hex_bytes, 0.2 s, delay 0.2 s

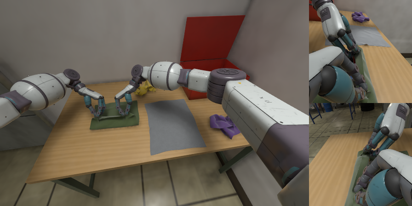R -176 550 467, 11 79 -61, -99 12 -2, 0, tips 22 53 151, 30 69 154, 6 68 154. L -344 548 452, 10 78 -62, -97 -5 -22, 0, tips 21 -56 151, 32 -66 153, 6 -66 153. Base. Head -12 45. Camera 1421, 0 71 71, 100 0 0

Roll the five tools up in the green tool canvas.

78B81181981C86C804FFF8008008008008008008008008007827FB8137F985C7FBFFF800800800800800800800800800800800800800800
